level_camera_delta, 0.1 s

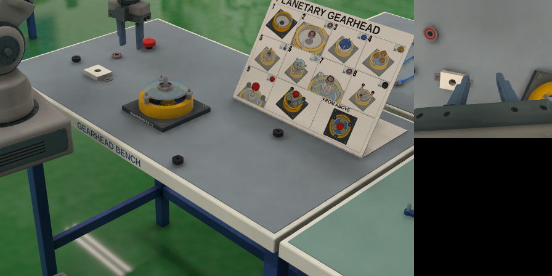R -207 741 1800, 0 100 0, 88 0 -48, 46. Base. Camera 843, 0 50 86, 100 -1 0

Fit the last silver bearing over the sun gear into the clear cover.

R468522560501494500500 B500500500
